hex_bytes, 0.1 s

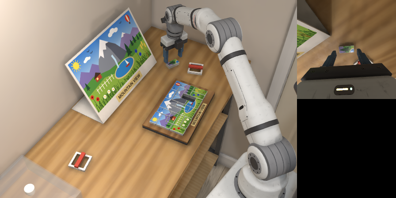R 108 1088 1284, 0 100 0, 84 0 55, 67. Base. Camera 1136, 0 73 69, 100 0 0

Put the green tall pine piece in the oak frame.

80280083A800800800652800800800
